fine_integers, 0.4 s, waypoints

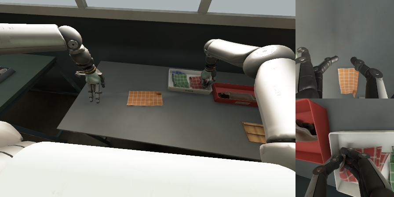R 681 -398 868, -1 -28 -96, 1 96 -28, 1, tips 0 -12 145, 23 -2 145, 0 6 148, -23 1 145. L 501 334 955, 1 0 -100, 100 -4 1, 30, tips 0 25 145, 23 -95 136, 0 -23 147, -23 -102 129. Base. Head 5 56. Camera 127 7 1443, 55 5 -83, 9 -100 0
68095,-39806,86845,-119,-30973,4449,73,0,-1209,14464,2303,-162,14483,0,634,14779,-2303,52,14550,50115,33397,95451,22627,21666,95,3010,0,2462,14459,2303,-9512,13554,0,-2318,14675,-2303,-10246,12897,0,0,0,861,9784

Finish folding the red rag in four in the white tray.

68180,-39559,86656,-158,-31057,4361,0,0,-362,14158,2303,-114,14471,0,-270,14388,-2303,-79,14504,50096,33368,95466,22624,21665,94,3025,0,2476,14454,2303,-9961,13151,0,-2318,14669,-2303,-10256,12887,-3,-2,4,855,9783
